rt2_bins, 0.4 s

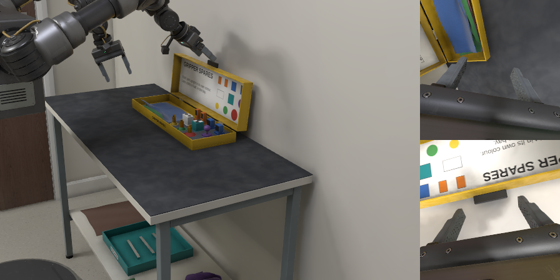R 758 -90 1046, 74 -8 -67, 11 99 0, 95. L 531 163 950, 35 -9 -93, -79 50 -35, 79. Base. Camera -323 -1587 1436, 55 75 -36, 81 -59 2

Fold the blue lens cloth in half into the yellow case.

0 128 128 128 128 128 128 35 144 111 119 142 136 80 53 128 128 128
